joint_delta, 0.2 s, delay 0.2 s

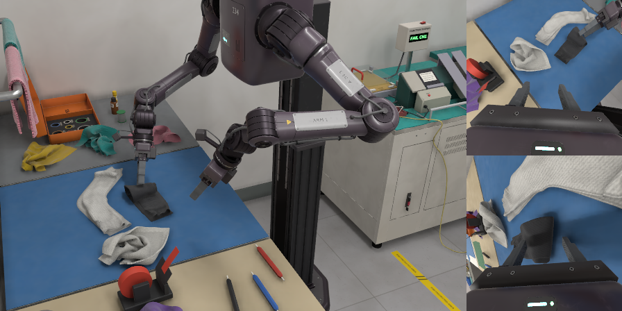R joints -1 31 -25 93 -46 -25 90, 426 -92 819, 29 55 -79, -11 -80 -59, 73. L joints -40 45 24 132 -63 -20 47, 343 250 976, 40 -40 -82, -71 -71 0, 59. Torso joints 853. Base. Camera 734 1334 1744, -36 -79 -50, -91 41 -1

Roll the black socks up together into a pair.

R506472497464511546481492 L505503497497499501502500 B500500500
